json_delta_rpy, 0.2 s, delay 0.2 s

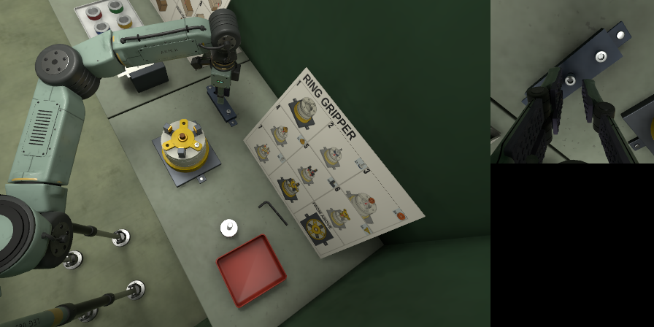R 748 253 60, 0 0 -100, -55 -83 0, 21. Base. Camera 537 -190 760, 24 27 -93, 90 -42 11

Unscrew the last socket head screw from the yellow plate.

{"arm": {"position": {"x": -15.0, "y": -16.8, "z": 18.0}, "rotation": {"roll": 0.1, "pitch": -0.3, "yaw": -21.5}}}
